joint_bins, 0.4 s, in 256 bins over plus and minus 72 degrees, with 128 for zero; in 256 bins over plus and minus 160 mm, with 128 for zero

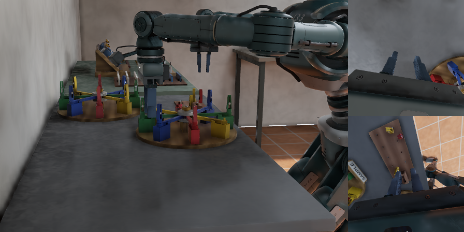R joints 91 86 -85 106 -88 96 -74, 379 -449 166, 0 0 -100, -100 -9 0, 23. L joints 98 51 -94 85 -86 92 -131, 520 303 170, 1 0 -100, 24 -97 0, 40. Torso joints 366. Base. Camera 406 1376 427, 5 -97 -24, -100 -5 0

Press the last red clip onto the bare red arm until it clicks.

118 129 124 107 125 114 83 52 128 128 128 128 128 128 128 94 128 128 128 128
